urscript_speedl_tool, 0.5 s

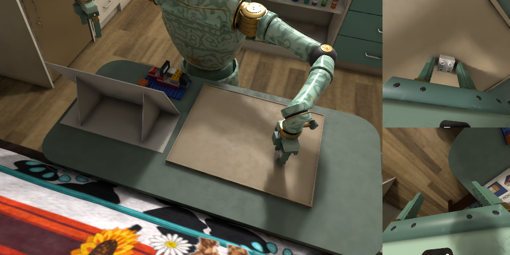R -393 775 1167, 0 100 0, 64 0 -77, 110. L 329 931 659, 0 100 0, 8 0 -100, 48. Base. Camera 957, 2 77 64, 100 -2 0

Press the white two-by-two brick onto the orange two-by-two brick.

speedl(in_tool([0.000, 0.000, 0.000, 0.00, 0.00, 0.00]), a=5) # right
rq_move(0) # right
speedl(in_tool([0.000, 0.000, 0.000, 0.00, 0.00, 0.00]), a=5) # left
rq_move(206) # left
set_base([0.000, 0.000, 0.000])
